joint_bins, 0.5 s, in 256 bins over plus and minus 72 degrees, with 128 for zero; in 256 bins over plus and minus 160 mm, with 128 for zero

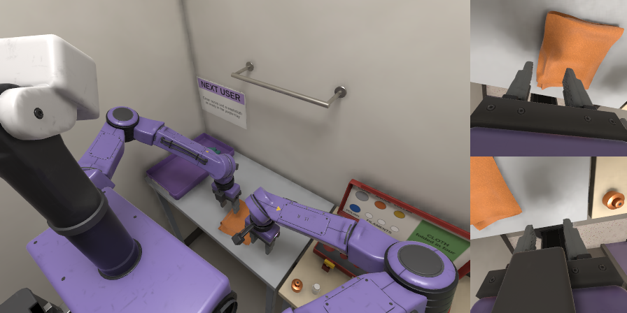R joints 97 37 70 125 60 88 -113, 360 -78 902, 0 0 -100, -9 -100 0, 47. L joints 101 38 60 112 -69 -73 -86, 433 111 872, 0 -7 -100, 4 -100 7, 50. Torso joints 770. Base. Camera 34 -278 1638, 56 48 -68, 60 -80 -7

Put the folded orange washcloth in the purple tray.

128 128 128 128 128 128 128 128 118 124 124 120 118 137 123 135 128 128 128 128
